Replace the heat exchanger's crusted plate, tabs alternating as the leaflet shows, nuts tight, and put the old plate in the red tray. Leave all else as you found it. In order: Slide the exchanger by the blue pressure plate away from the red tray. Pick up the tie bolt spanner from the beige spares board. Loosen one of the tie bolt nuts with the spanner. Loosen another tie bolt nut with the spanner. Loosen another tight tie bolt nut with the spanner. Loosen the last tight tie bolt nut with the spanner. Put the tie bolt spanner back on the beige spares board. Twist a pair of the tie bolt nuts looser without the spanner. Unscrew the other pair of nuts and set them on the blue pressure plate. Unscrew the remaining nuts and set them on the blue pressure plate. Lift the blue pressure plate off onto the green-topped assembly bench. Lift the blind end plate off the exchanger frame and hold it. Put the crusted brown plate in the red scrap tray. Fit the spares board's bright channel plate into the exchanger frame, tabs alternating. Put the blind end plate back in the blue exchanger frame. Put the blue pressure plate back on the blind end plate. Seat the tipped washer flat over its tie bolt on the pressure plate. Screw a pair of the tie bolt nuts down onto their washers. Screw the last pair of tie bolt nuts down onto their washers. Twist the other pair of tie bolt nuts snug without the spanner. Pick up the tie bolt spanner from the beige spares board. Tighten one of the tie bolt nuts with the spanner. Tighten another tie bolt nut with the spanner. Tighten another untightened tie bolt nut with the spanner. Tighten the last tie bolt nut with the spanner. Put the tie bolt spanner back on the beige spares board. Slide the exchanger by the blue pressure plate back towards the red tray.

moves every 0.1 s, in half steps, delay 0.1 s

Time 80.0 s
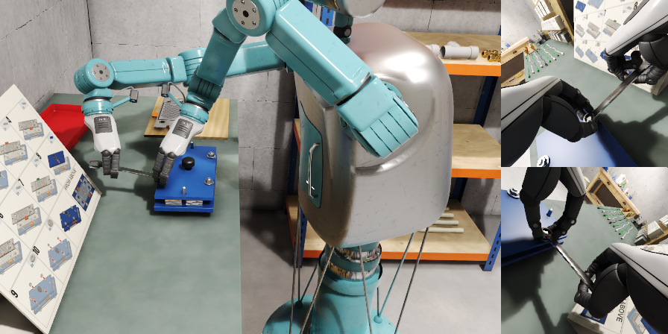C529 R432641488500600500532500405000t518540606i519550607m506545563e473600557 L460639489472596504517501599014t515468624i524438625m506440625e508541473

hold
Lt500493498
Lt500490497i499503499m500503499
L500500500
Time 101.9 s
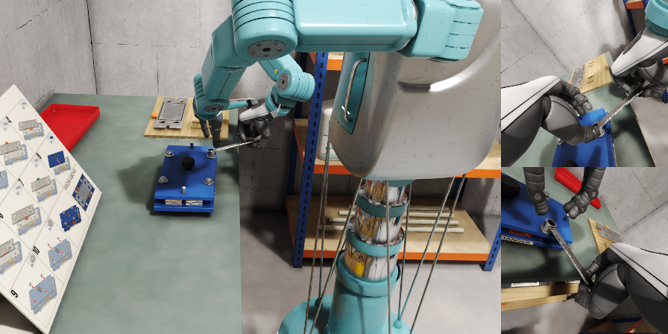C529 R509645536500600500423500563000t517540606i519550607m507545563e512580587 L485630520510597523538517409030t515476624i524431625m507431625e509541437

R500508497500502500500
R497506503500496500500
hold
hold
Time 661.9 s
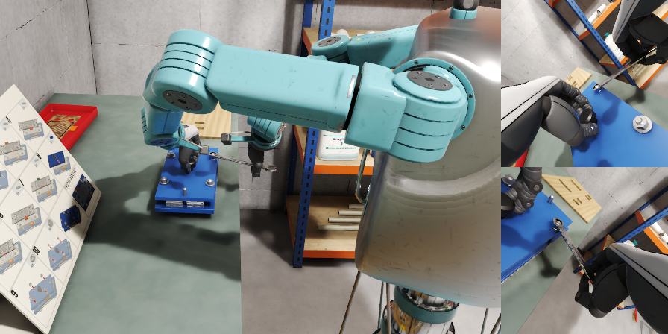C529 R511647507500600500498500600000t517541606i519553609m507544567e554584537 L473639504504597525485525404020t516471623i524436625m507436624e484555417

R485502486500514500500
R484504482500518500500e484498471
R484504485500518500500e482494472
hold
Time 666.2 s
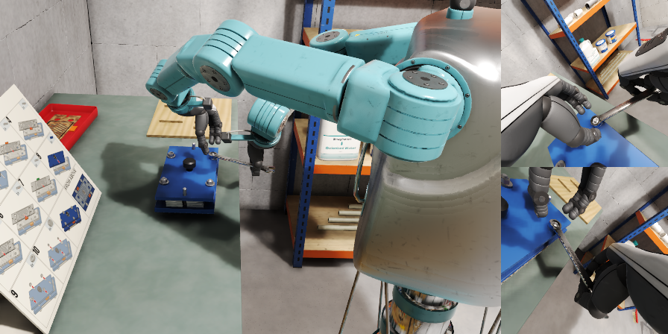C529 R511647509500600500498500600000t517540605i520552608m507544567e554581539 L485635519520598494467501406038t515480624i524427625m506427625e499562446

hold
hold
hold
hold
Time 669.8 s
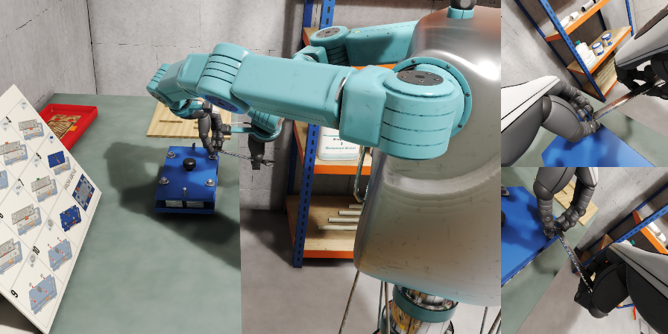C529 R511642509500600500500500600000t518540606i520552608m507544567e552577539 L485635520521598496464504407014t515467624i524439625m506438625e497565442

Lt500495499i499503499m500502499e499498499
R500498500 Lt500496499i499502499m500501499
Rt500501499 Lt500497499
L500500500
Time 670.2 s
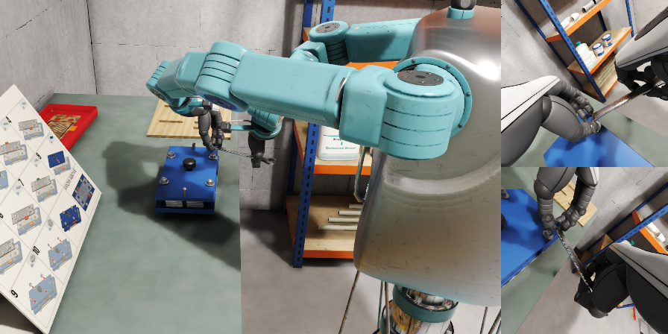C529 R511641509500600500500500600000t518540606i520552608m507544567e552576539 L485634520521598496464504407014t515468624i523439625m506438625e497565442

hold
R500500503500498500500 L500500500500498500500t500493498i500504499m500503499
R502500513500486500500 L497502497503486497500t501491498i500505499
R505498524500474500500 L493502496506474497500m500504499e467484456
R507498531500468500500i500499499 L496500496506468497500e464480450
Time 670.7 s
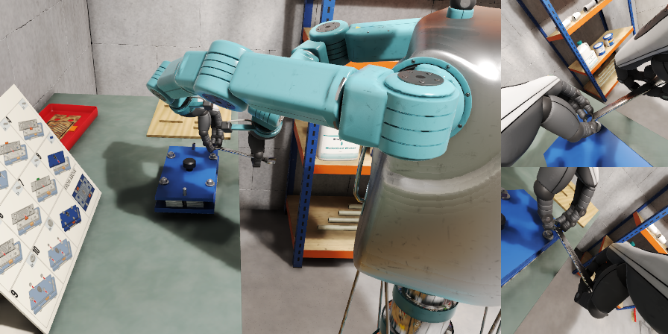C529 R512641510500600500494500600000t517540606i520552608m507544567e554575543 L485634519522598499470505405014t515467624i524439625m506438624e494563438

R507498534500466500500 L499496499503466497500t500493498
R507498534500466500500 L500498497500466497500t500495498i499503499m500502499
R505496532500466500500 L501498499500466497500t500496499i499502499
R502498532500466500500 L501500499500466497500t500498500m500501500
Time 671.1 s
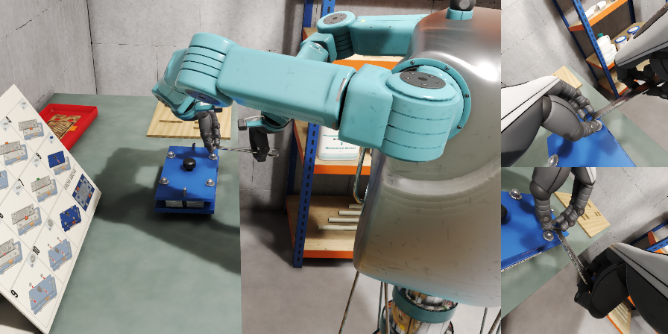C529 R513641517500600500470500595000t517540606i519552608m507544567e560571551 L485634519523597506494507400014t515468624i524439625m506439625e490557432

R500498533500466500500 L500500497499466499500t500497500
R498498534500466500500e534474534 L500500497500466500500t500495499
R495496534500466500500 L501498499501466499500t500495499
R494496533500466500500 L501500499501466499500t500497499i500501500
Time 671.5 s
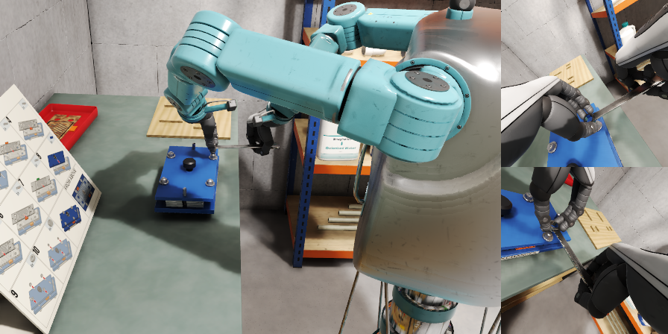C529 R513640524500600501448499585000t517540606i519552608m507544567e567566559 L485634519522597512519507402015t515468624i524439625m506438625e490549432

R492498531500466500500i500498499 L501500499500468497500t500498499m500500499
R492498526500474500500 L500500500499474499500t500499499i500501500
R493498516500482500500 L500498500500482500500
R493498513500486500500 L501498501503486500500t500497500i499502500m500501500
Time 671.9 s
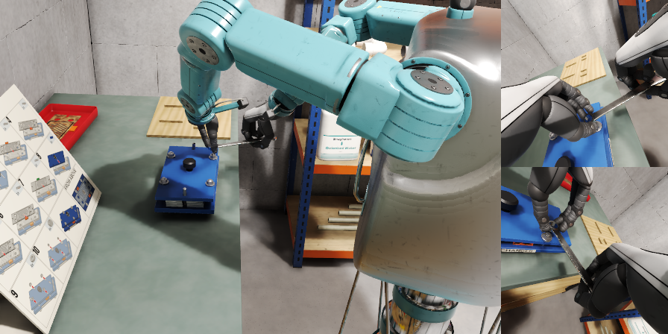C529 R511640530500600501431499572000t517540606i519552608m507544567e573564563 L485634519521597516539507408015t515469624i524438625m506438624e494543436

R493498513500486500500 L500498503503486500500t500493498i499504499m500503499e509488505
R493498516500482500500e510498504 L501500499499484499500t501489497i499506498m500505498e501496501
R489498520500476500500e520484514 L500500497499476499500t501491498m500504499
R488500522500474500500 L501504496500472497500t501494498i499504498
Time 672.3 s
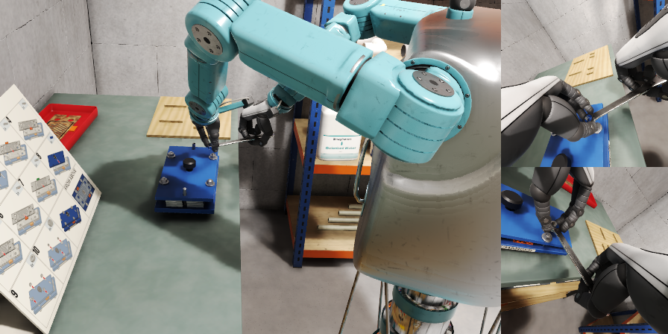C529 R510640532500600501423499563000t517540606i519552608m507544567e576562566 L485633520519596519548508413013t515467624i524439625m507438624e495541436

R492506514500484500500 L500516494501482496500t500494499i499503499
R496510504 L499522499504494493500t500495499m500502500
R499512499 L496522499e483534484
R499510499 L497514500504500496500t500496499i500502500
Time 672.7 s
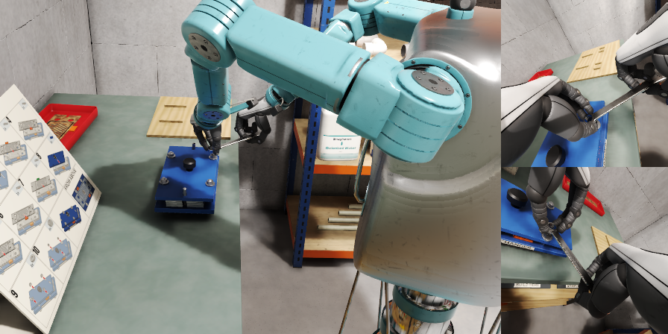C529 R508641535500600501417500555000t517540606i519552608m507544567e578562567 L485637519520595523558507419014t515468624i523439625m507439625e492546434

Lt500497499m500501499
Lt500498500i500501500
L500500500t500499500
Lm499500500
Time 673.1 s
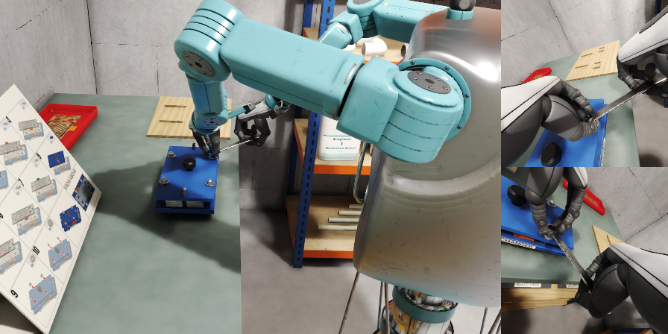C529 R508642535500600501417499556000t517540606i519552608m507544567e577563566 L485638519521595524558507419015t515469624i524439625m507438625e491548432

hold
hold
R501496499 L501500499501500499500t500499500m501500500
R501494499 L501500499504500496500i500501500m501500500
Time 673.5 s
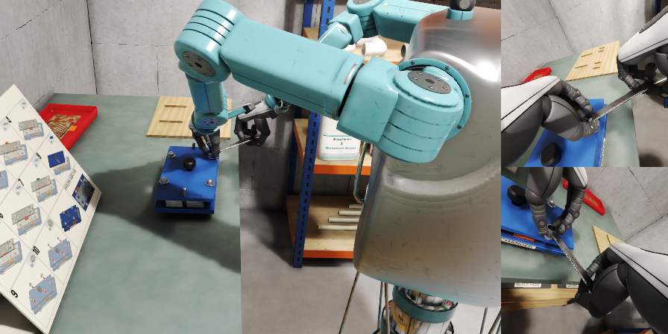C529 R508642535500600501417499556000t517540606i519552608m507544567e577563566 L485638519521595524558507419016t515469625i524439625m506438625e491548432

L500502497505500494500
R500496500499498499500 L500504497505500494500e488520481
R499498504499494499500 L501504501503498497500i500500499e491520486
R500500508500494500500 L504502504500496500500e496514493
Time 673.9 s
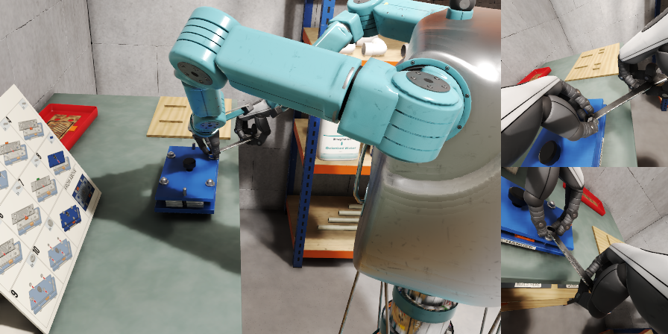C529 R508641535500600500416500555000t517540606i519552608m507544567e578562567 L485638519525593527559508419016t515469625i524438626m507437625e488552429

R507504501500502500500i501499499 L506502503499502501500e499506499
R510506493499510501500 L504500501497508503500e503496506
R504512496500504500500 L503500503493502507500e504496507
R497516506500494500500 L503500503491492513500t500498499
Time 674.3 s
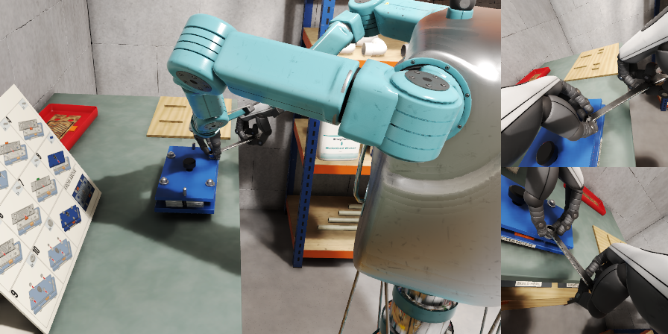C529 R509642534500600500417500556000t517540606i520552608m507544567e578563567 L485639519524594525557508418016t515469625i524438625m507437625e489552429

R499518504500496500500 L504504501491496513500i500501500m500502499e506498511
R503516497500504500500 L504504501492504512500e506496511
R501514496i500498499 L501502501493504510500t501496499i500502500m500503499
R500508500500500500500 L500502500496498507500t501493499i499503500m499504499e500506500
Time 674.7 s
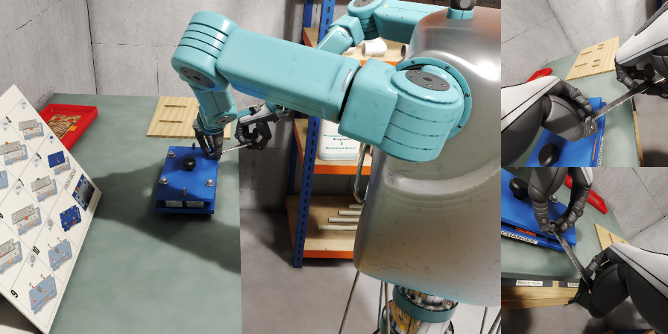C529 R509645535500600500417500556000t517540606i520552608m507544567e578565566 L486639519515597520557508418016t515468624i524439625m507437625e490552432

R499504501 Lt501493498i499504499
Li499503499
Lt501496499i500502500m500503499
Lt500498499i500501500
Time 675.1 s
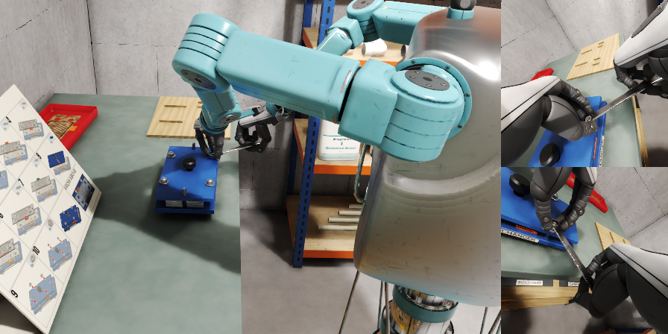C529 R509646535500600500417500555000t517540606i520552608m507544567e578565566 L486640519513597519558508419014t515468624i524439625m506438625e490553431

hold
Lt500498500m500502500
Lt500499500
L499500499t500498500m500502499
Li500500499m500501499
L499502499t500499500
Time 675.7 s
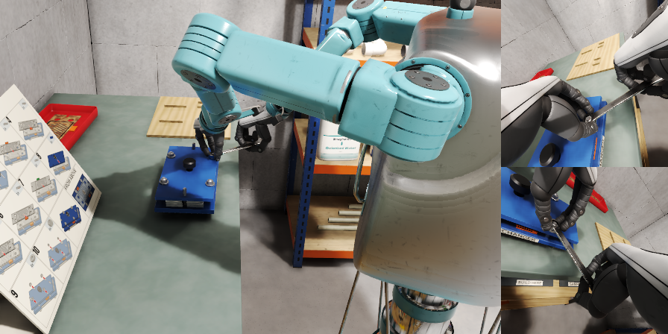C529 R509646535500600500417500555000t517540606i520552608m507544567e578565566 L486640519513597519558508419015t515469624i524439625m506438625e490553431

Li500499500
Li500501500
Rt500503499i500497498m500500501 Lt500497499m500503499
Rt501506498i501494497m499500500 Lt500499500i500501500m500501500
Rt501507497i501493496m500500498 Lt499500500m500499500e497506494
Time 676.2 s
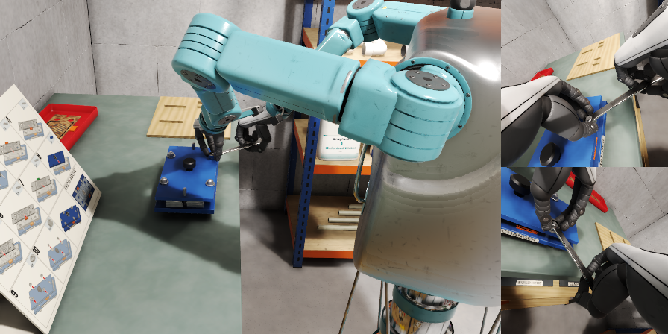C529 R509646535500600500417500555000t517540606i520552608m507544568e578565566 L485640519513597519558508419015t516468624i524438625m506438625e490553431

Rm500500497 L500500500t500501500i500499500
Rt501507497i500493496m500500497 Lt500502500i500498500m500498500
Rm500500497 Lt500503500i500497500m500497500
Rm500501498 Lt500504500i500497500m500497500
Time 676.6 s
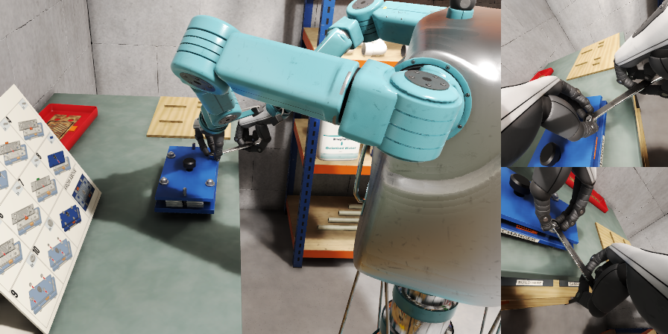C529 R509646535500600500417500555000t517541606i521551608m506544565e578565566 L485640519513597519558508419018t516469624i524437625m506436625e489553431

Lt499511500i500491500m500492500
Lt499514500i500491500m500492500
Lt499515500m500493500
Lt500506500i500496500
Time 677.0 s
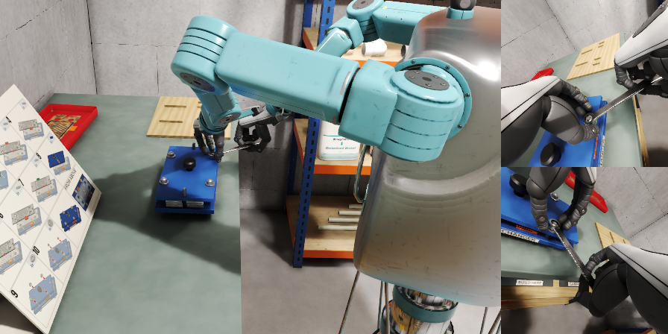C529 R509646535500600500417500555000t517542606i521551608m507545563e578565566 L485640519513597519558508419036t515480624i524428625m506428625e489553431

Lt500499500
hold
hold
Rm500500499 L500498500e497504494
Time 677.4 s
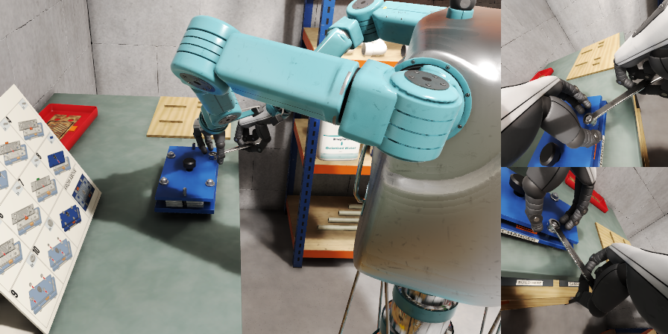C529 R509646535500600500417500555000t517542606i521551608m507545563e578565566 L485640519513597519558508419041t515482624i524426625m506426625e489553431

L500490500e495502490
L499480499e495494490
L491466489500514506500e494474483
L479452472503540514500
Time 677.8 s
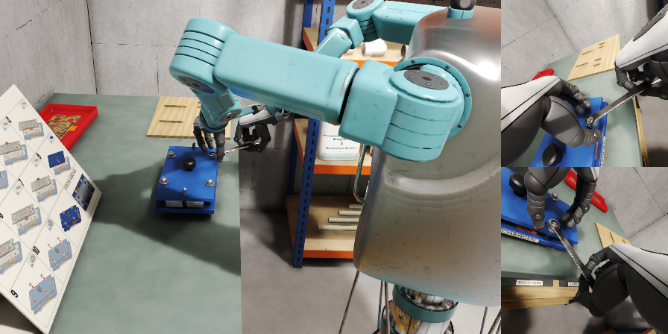C529 R509646535500600500417500555000t517542606i521551608m507545562e578565566 L485637519512597519558508419040t515481624i524426625m506426625e488552428

L465456456508562521500
L456474445511574524500
L454496443513578524500
L457506449516574521500
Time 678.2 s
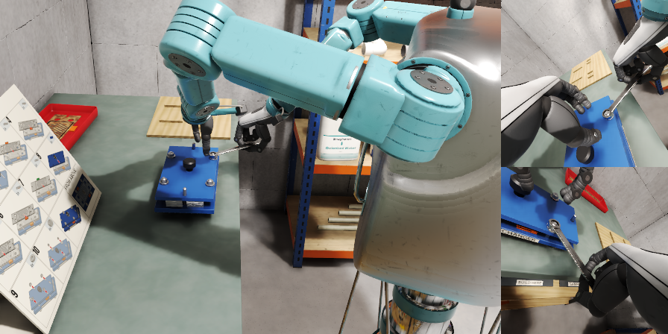C529 R509646535500600500417500555000t517542606i521551608m507545562e578565566 L478630510506598520515519403040t515481624i524426625m506426625e486543421

L469518460513554512500e485536472
L487530476506526505500e485546481
L498536493e491542489
L501532501e496534496
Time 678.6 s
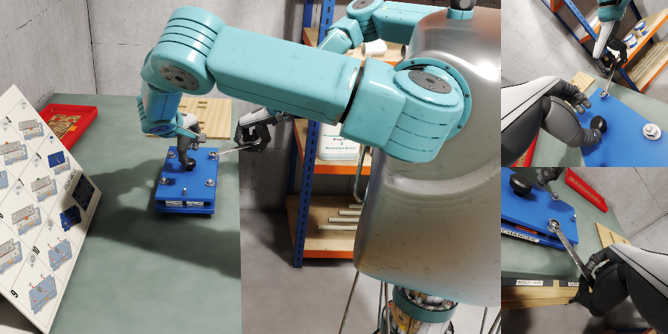C529 R509646535500600500417500555000t517542606i521551608m507545562e578565566 L472634503505596526482526405040t515481624i524426625m506426625e484551416

L501524501500500500500
hold
hold
hold
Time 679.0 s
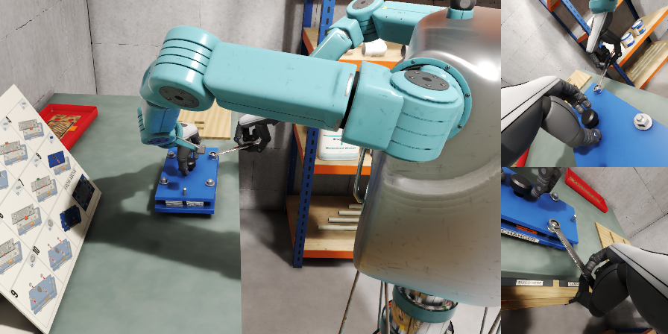C529 R509646535500600500417500555000t517542606i521551608m507545562e578565566 L472638503505597526482526405040t515481624i524426625m506426625e484554416

hold
hold
L503500503
hold
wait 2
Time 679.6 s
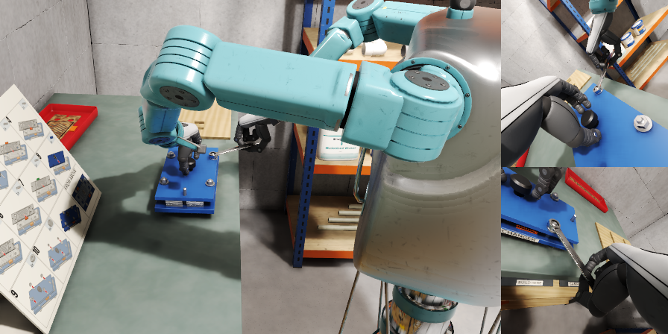C529 R509646535500600500417500555000t517542606i521551608m507545562e578565566 L473638503505597526482526405040t515481624i524426625m506426625e484554417

Lt500497500i500503500m500503500
Lt500495500i500505500m500505500
Lt500495500
Lt500495500i500505500m500505500
Lt500496500i500505500m500505500
Lt500496500i500505500m500505500
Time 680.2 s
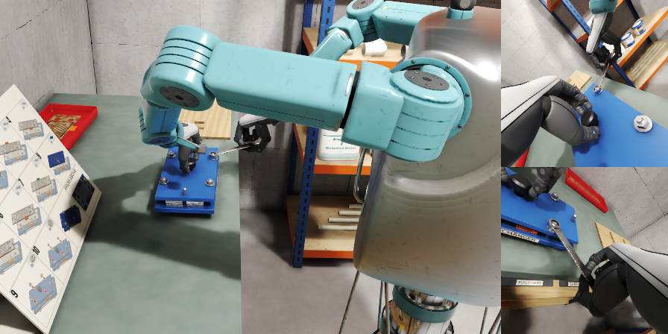C529 R509646535500600500417500555000t517542606i521551608m507545562e578565566 L473638503505597526482526405029t515475624i524432625m506432625e484554417

Lt500501500i500505500m500505500
Lt500493498i499503499m500503498
L500502500t502477493i498510497m500510496
L499502499t504463485i497516494m499516492
Lt505461483i497518493m499518492
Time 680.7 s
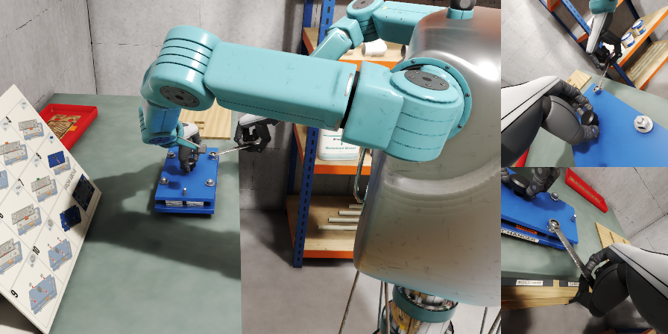C529 R509646535500600500417500555000t517542606i521551608m507545562e578565566 L473638503505597526482526405023t515473624i524435625m506434625e484554417

Li497520493m499519492e497508494
L499500501m499519491
hold
hold
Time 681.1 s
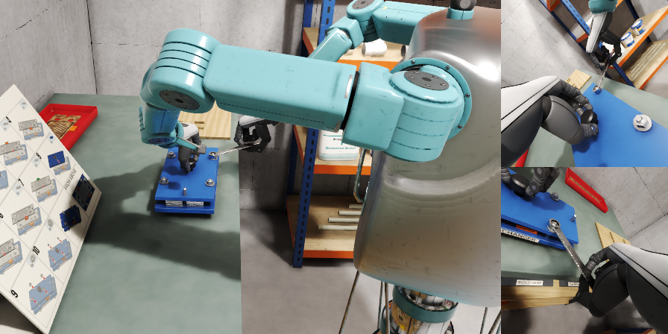C529 R509646535500600500417500555000t517542606i521551608m507545562e578565566 L473638503505597525482526405021t515471624i524435625m505435625e483555416

L499502501
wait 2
L499510501
R500500500500502500500 L499518501
R505504491500510500500 L499526501
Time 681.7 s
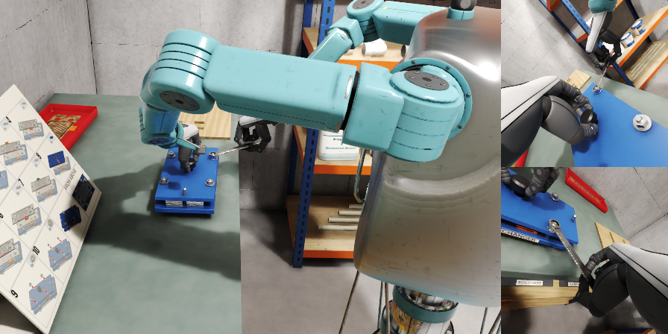C529 R509646535500600500417500556000t517542606i521551608m507545562e578565566 L473639503505596526482526405021t515471624i524435625m505435624e483556416

R508508483500520500500 L500530503
R511508477500526500500 L499534504
R509504478500528500500 L499536507
R508502477500526500500i499492495 L500538508
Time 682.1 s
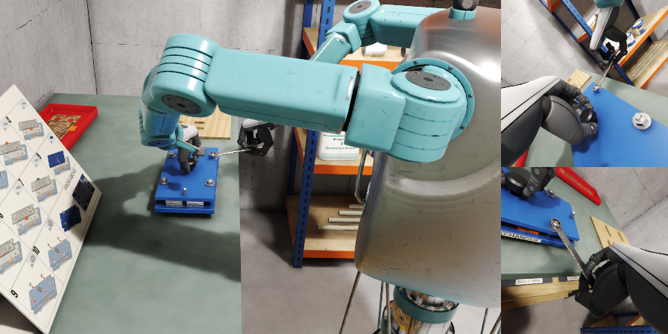C529 R512647530500600500427499569000t517542606i521551608m507545562e574569564 L472639503505596526483526405020t516470623i525435625m504436624e483556417

R506502476500526500500e471508478
R506502473499526499500
R503502473499524499500i499492495
R501502482500516500500
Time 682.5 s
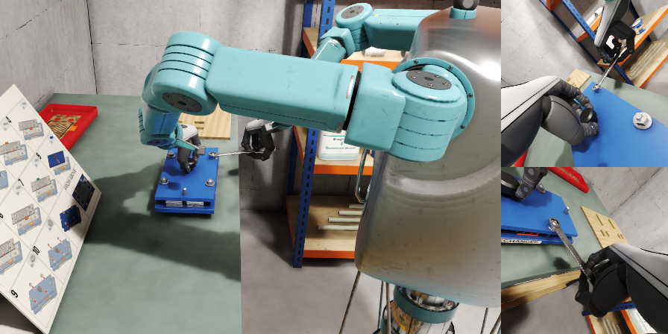C529 R513647525500600500442500581000t517542606i522551608m507545562e569571559 L472639503505597525482526405019t517470623i525435625m504437624e484556417

hold
Rt502504497i501493496m500500499
Rt501500499i501497498m500500499
Rm500499502
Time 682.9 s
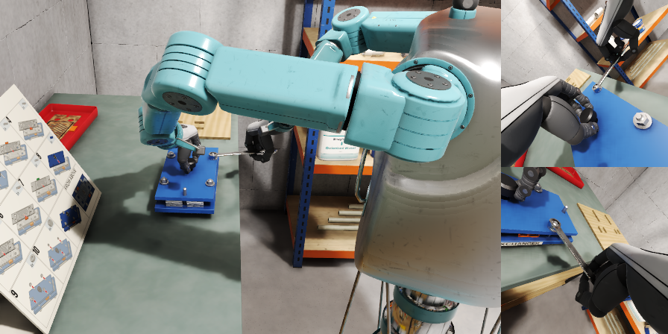C529 R514647525500600501445499583000t517541606i521551608m507545562e568572558 L472639503505597525482525405019t517470623i525435625m504437624e484556417

R497502494500504500500m500499504
R498502484500514500500m500499505
R501502476499522499500
R499502472499524499500m500500503
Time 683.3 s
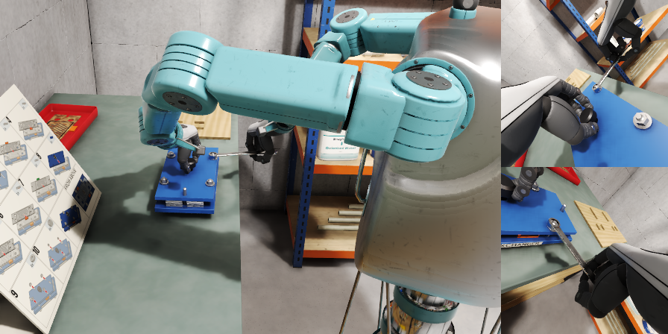C529 R514647522500600500452500588000t517541606i520553609m507544565e565574556 L472639503505597525482525405019t517470623i525435625m504437624e484556417

R498502479500520500500t501502499i501494497m500500503
R497502489t501505497i501492495m500500501
R496502496500502500500t501507497i501490494m500500499
Rt501505498i500492495m500500497
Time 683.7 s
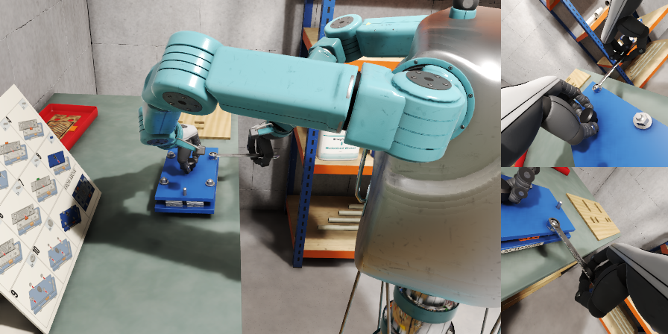C529 R514647520500600501461500592000t517542605i521552608m507544566e563576553 L472639503505597525482525405019t517470623i525435625m504437624e484556417

Rt501500500i499496498m500500497
R497504497500500500500t501500500m500500499
R497502492500506500500m500500502
R497502486500512500500m500500503
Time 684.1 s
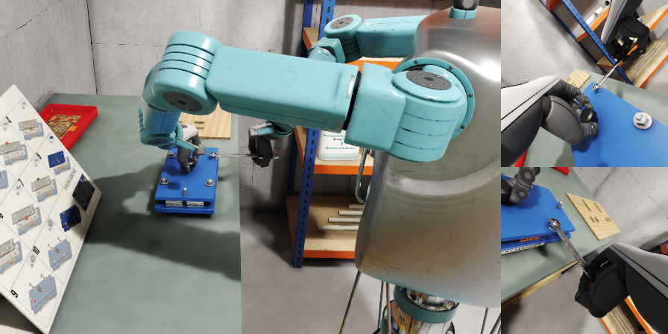C529 R514647519500600501463499593000t517541606i519553609m507544564e562576552 L472639503505597525482525405019t517470623i525435625m504437624e484556417

R497502483500514500500e482504481
R497504483500514500500m500500502
R497502489500510500500m500500502
Rt501504498i502492495
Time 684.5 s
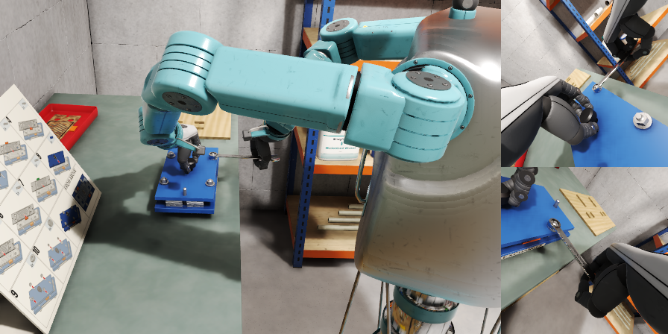C529 R514647516500600501472499596000t517541606i519554609m507544566e559577549 L472639503505597525482525405019t517470623i525435625m504437624e484556417

Rt501507497i502489494m499500500
R497504500t501505498i501491495m500500497
Rt500501500i499495497
R494502495500502500500t501500500i500496498m500500499
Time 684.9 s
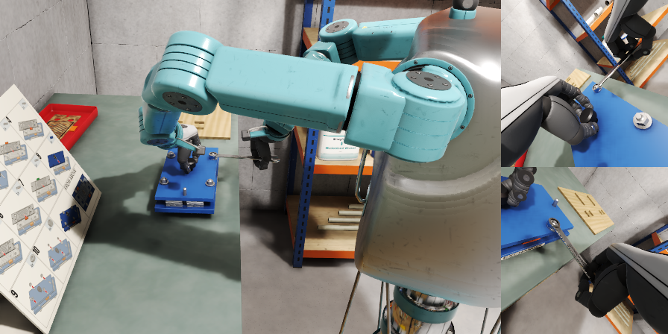C529 R514647516500600501473499596000t517542606i519552609m507544564e559577549 L472639503505597525482525405019t517470623i525435625m504437624e484556417

R494502486500512500500m500500502
R494504480500518500500i501496497m500500503
R491504478500520500500t500500499
R492502482499516499500t500501499m500500502
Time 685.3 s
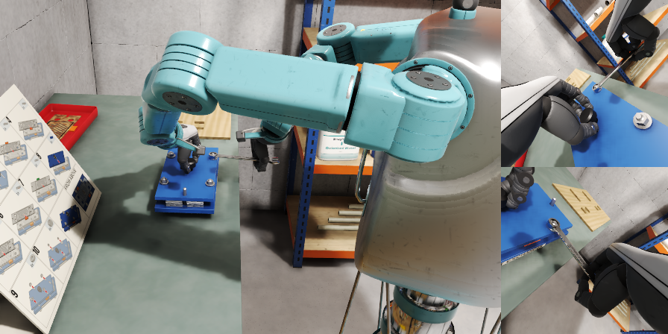C529 R513647513500600501484499599000t518542606i519554609m507544566e557580544 L472639503505597525482525405019t517470623i525435625m504437624e484556417

Ri501494497m500500502
R496504496t501504499i502491496
Rt501506497i502489494m499500500
Rt501504498i502491495m500501497
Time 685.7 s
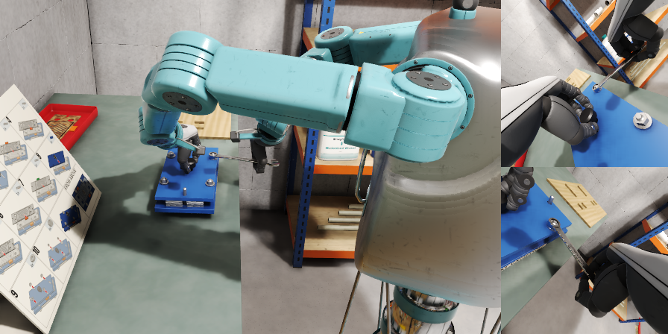C529 R513647512501600500488500599000t518542605i520553609m507544566e556580543 L472639503505597525482525405019t517470623i525435625m504437624e484556417

Rt500501500i499495497m500500497
Ri499495497m500500499
Rt500500499i498496497m500499502
R494502500500500500500t500500499m500500503
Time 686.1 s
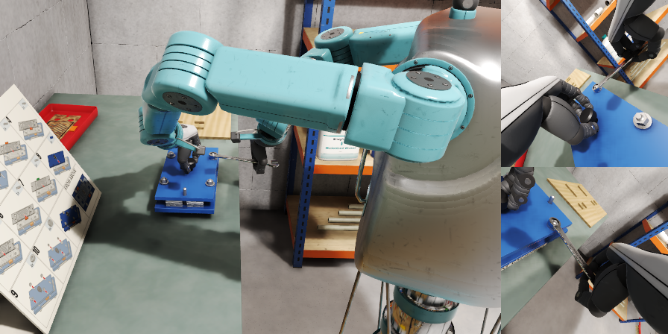C529 R513647511500600500488500599000t517542606i519553609m506544564e556580543 L472639503505597525482525405019t517470623i525435625m504437624e484556417

R493502493500508500500m500500503
R490502485500516500500
R487504479500520500500m500500502
R488502481500520500500t501502500i501494497
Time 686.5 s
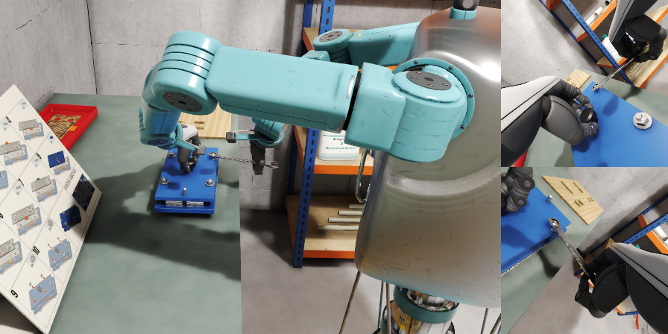C529 R512647509500600501498499600000t517541605i519553609m506544566e554582539 L472639503505597525482525405019t517470623i525435625m504437624e484556417

R490502488499512501500
Rt501503499i501493496m500500502
R494504497500500500500t500501500i500494497
Rm500500501
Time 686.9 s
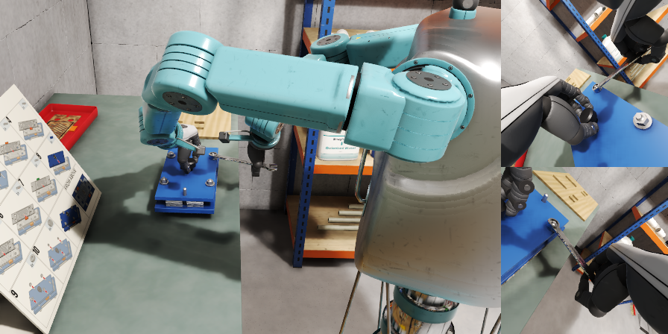C529 R512647508500600500504500600000t518542605i519554609m507544567e553583537 L472639503505597525482525405019t517470623i525435625m504437624e484556417

Ri501494497
R494502495500502500500
R491502489500506500500
R487504485500510500500e487498479
